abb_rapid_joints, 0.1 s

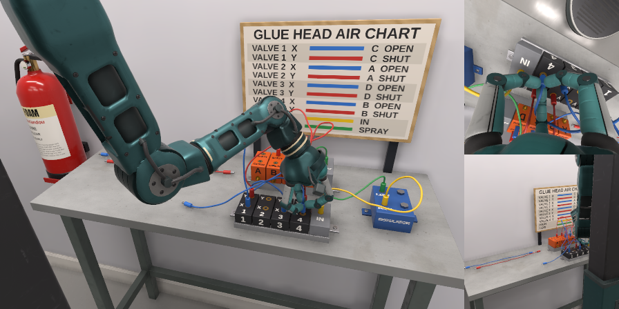R joints 27 8 92 -37 -77 -115, 404 -242 64, 7 -6 -100, 0 100 -6, 7, tips 0 -10 135, 12 7 136, -10 6 136. Torso joints 827. Base. Camera -190 -325 534, 80 35 -48, 37 -93 -5
MoveAbsJ [27.5,8.1,91.9,-36.7,-76.6,-114.9], vmax, fine, tool0;
g_MoveTo 7.2;
Set_thumb [0.0,-10.5,135.3];
Set_index [11.7,6.7,136.1];
Set_middle [-10.2,5.9,136.0];
Set_torso [826.8];
Set_base [0.0,0.0,0.0];

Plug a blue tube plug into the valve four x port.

MoveAbsJ [27.6,8.2,90.4,-36.9,-75.7,-114.3], vmax, fine, tool0;
g_MoveTo 0.0;
Set_thumb [0.0,-0.2,127.0];
Set_index [-4.9,-3.0,122.2];
Set_middle [7.0,-3.6,121.4];
